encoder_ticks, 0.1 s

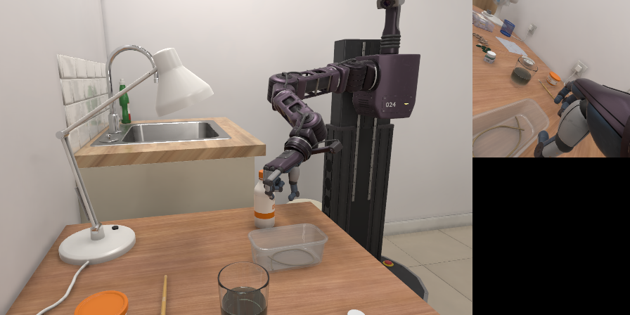R joints 72 74 -90 78 30 -54 97, 525 -575 126, 26 -19 -95, 44 -85 29, 32, tips 13 9 92, 13 71 92, 6 36 63, -8 34 55, -18 33 50. Torso joints 623. Camera 1160 -801 392, -95 19 -24, 20 98 -2
2868,2891,1021,2930,2393,1435,3147,32,13,9,92,13,71,92,6,36,63,-8,34,55,-18,33,50,623

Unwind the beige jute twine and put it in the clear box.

2852,3000,1045,3070,2370,1484,3242,33,13,8,92,13,71,92,6,36,63,-8,34,55,-18,33,50,623
